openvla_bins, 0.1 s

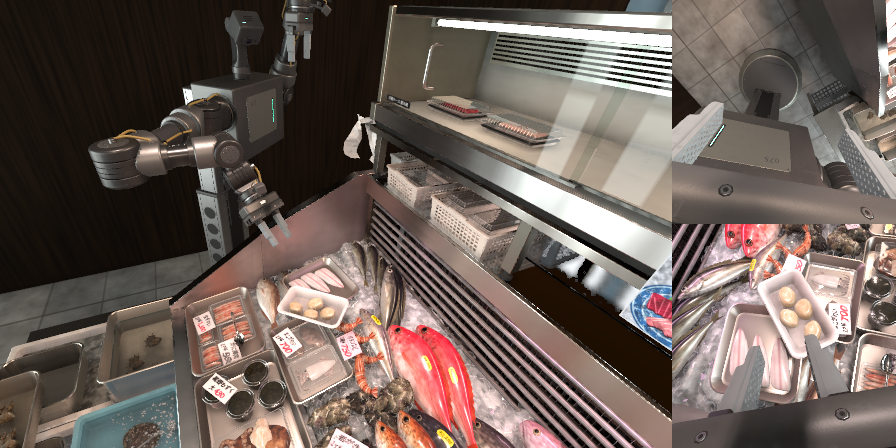R -153 38 887, 54 84 5, -63 44 -64, 40. L -121 -555 1059, -6 83 55, -33 50 -80, 110. Camera 877, 6 -83 -55

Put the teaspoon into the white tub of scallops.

115 143 131 132 134 137 92 128 128 128 128 128 128 255
